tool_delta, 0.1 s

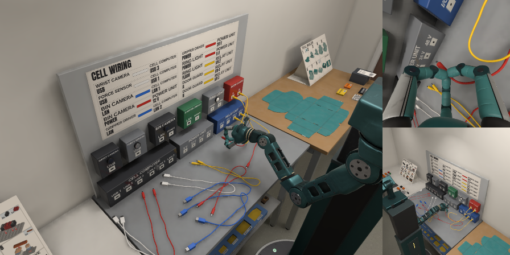R 190 887 1056, -50 72 48, 51 70 -50, 1, tips 0 -5 134, 9 5 137, -9 5 137. Base. Camera 976, 1 61 79, 100 -1 0

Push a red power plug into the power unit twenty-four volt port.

R501501500500500500499t500509494i483490483m517490484 B506500500
